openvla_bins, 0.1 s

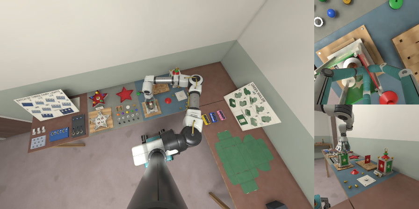R -78 -46 1102, 0 29 96, 69 -69 21, 0, tips 0 -4 199, 6 5 200, -4 3 199. Base. Camera 1156, 0 -36 -93

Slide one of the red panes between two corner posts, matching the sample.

128 128 128 128 128 128 38 128 128 128 128 128 128 128 128 128 128 128 128
